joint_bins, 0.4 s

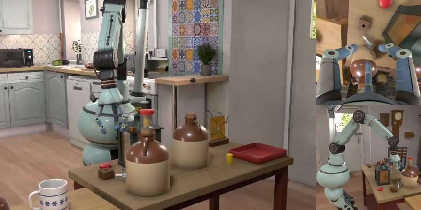R joints 43 34 92 15 46 -123, 414 -365 189, 12 3 -99, 34 94 6, 58, tips 0 -37 147, 32 18 147, -32 18 147. Torso joints 286. Base. Camera 1492 -1214 498, -70 70 -16, 71 71 -1

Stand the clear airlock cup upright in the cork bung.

137 153 135 198 93 91 106 128 128 128 128 128 128 128 128 128 128 128 128 128
